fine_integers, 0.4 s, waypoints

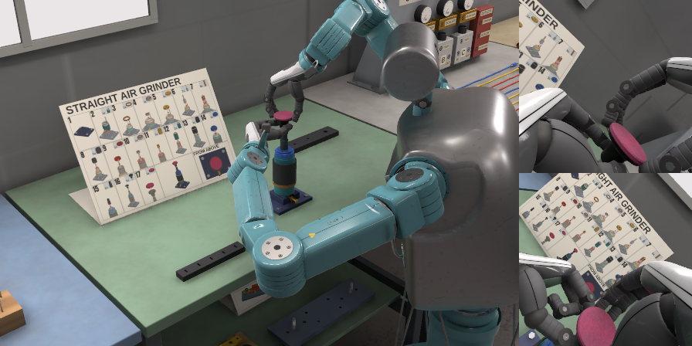R 476 -2 242, 1 1 -100, 97 -26 1, 43, tips 15 19 124, 24 77 126, 6 77 125. L 479 0 213, -52 -85 -3, -85 52 0, 5, tips 15 -33 124, 16 -61 125, 7 -45 63. Base. Camera 55 1367 861, 29 -83 -48, -94 -33 -1
47600,-249,24220,-24894,-19099,-227,4323,1492,1863,12441,2423,7709,12566,571,7661,12547,47855,-45,21284,8122,-14425,7900,505,1546,-3288,12383,1558,-6052,12452,670,-4535,6330,0,0,0

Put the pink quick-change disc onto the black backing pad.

47611,-59,24244,-21340,-23029,88,5004,1484,1472,12452,2462,8104,12573,496,8043,12558,47932,-60,21274,8134,-14416,7907,0,1962,-6477,10939,2182,-3102,11017,668,-4537,6321,-1,14,-1
